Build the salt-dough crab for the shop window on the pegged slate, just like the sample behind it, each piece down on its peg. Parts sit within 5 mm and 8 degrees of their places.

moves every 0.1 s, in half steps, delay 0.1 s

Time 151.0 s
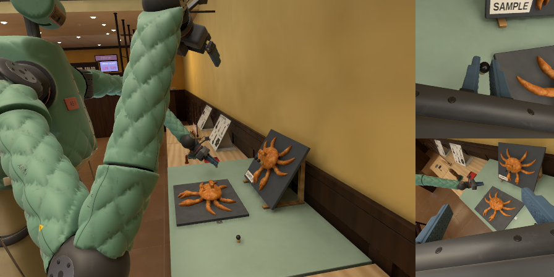C513 R496487441527545585584532456110e448570337 L508628609574565484479500402016e386512673

L461480402500498500500e529512492
L461478402e538512488
L463480401e542512487
L462480399500498500500e547514486
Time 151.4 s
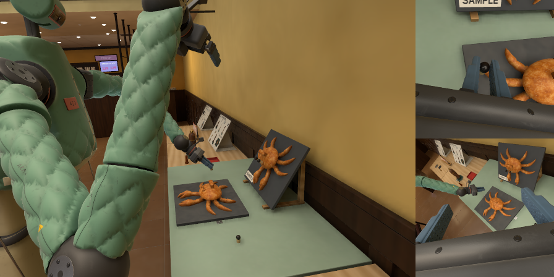C513 R496488441527545585584532456110e448570337 L500624588575565485480500402016e389514672

L463480404e552516483
L468486417
L476494436
L485506462
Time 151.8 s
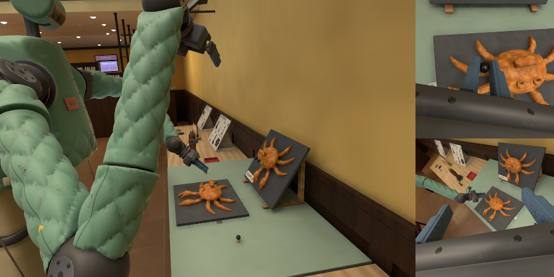C513 R496488441527545585584532456110e448570337 L493622570575565486481500402016e397517669

L492512486
L496510498
hold
hold
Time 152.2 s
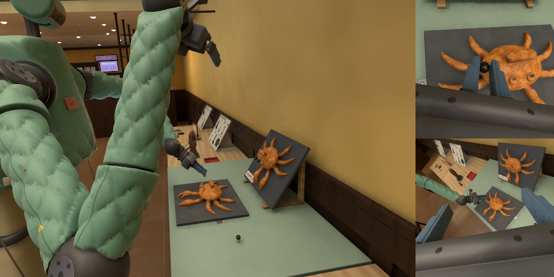C513 R496488441527545585584532456110e448570337 L492624566575565486481500402016e400520668

hold
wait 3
L498498501
hold
hold
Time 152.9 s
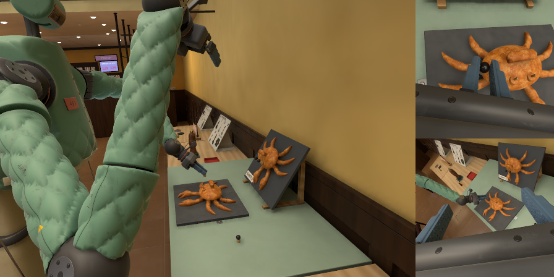C513 R496488441527545585584532456110e448570337 L492624567575565486481500402016e400520668

hold
L496496484
L494496467
L489496447497498500500
L485496432e559520472
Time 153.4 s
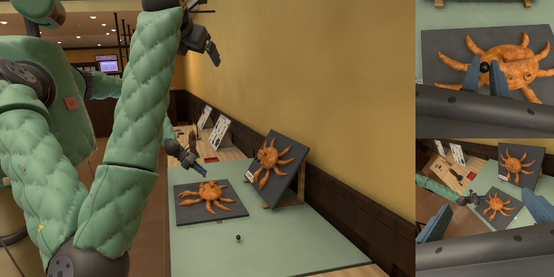C513 R496488441527545585584532456110e448570337 L492624565575565486481500402016e402521667

L485496435497500500500
L491498450
L493504473
L495504489
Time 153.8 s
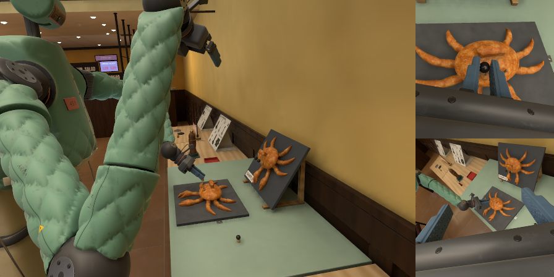C513 R496488440527545585584532456110e448570337 L489624551575565485482498402016e411525662

L496502498
hold
hold
hold
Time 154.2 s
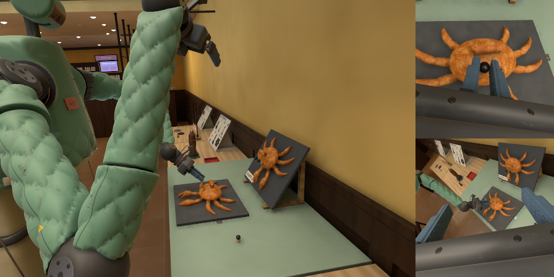C513 R496488440527545585584532456110e448570337 L489625550575565485482498402016e413526661

L499500498
L499502498
L497504500
L498504501
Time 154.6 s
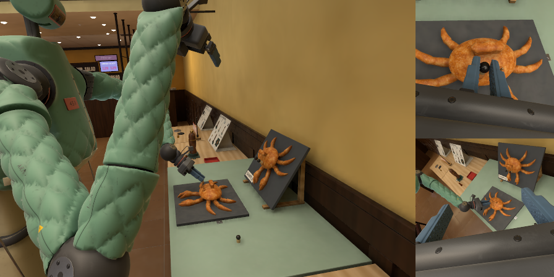C513 R496488440527545585584532456110e448570337 L489625550575565485482498402016e413527661

L498506501
L499510498
L499512498
L497510500
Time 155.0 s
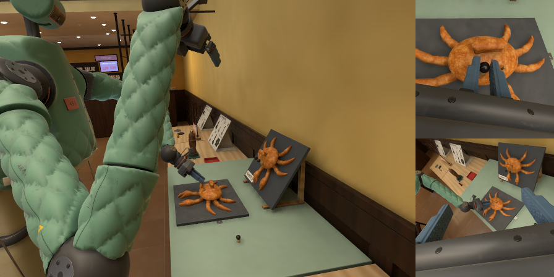C513 R496488440527545585584532456110e448570337 L489628550575565485482498402016e413528661

L497506500
L497502500
hold
hold
hold
